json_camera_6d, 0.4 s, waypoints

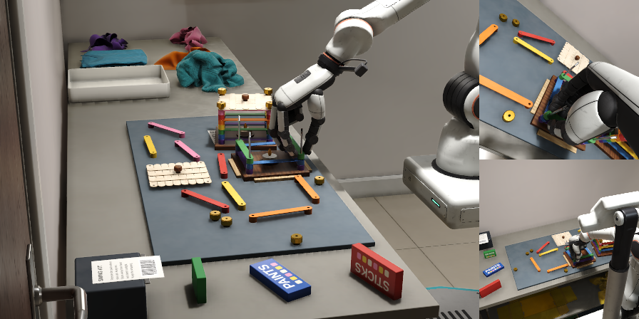R 138 -28 1858, 4 92 38, -99 10 -13, 12, tips 22 49 177, 34 82 178, 9 83 178, -14 60 80, -31 59 72. Base. Camera 711, 0 -93 -36
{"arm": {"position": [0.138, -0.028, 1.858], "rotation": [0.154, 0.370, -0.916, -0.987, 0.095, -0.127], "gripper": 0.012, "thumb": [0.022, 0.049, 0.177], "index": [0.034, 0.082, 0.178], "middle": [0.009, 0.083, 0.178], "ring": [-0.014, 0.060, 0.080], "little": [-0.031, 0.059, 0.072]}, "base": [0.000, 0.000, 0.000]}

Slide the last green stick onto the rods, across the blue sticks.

{"arm": {"position": [0.138, -0.027, 1.860], "rotation": [0.154, 0.370, -0.916, -0.987, 0.093, -0.128], "gripper": 0.011, "thumb": [0.022, 0.049, 0.177], "index": [0.034, 0.082, 0.178], "middle": [0.009, 0.083, 0.178], "ring": [-0.014, 0.061, 0.080], "little": [-0.030, 0.059, 0.072]}, "base": [0.000, 0.000, 0.000]}
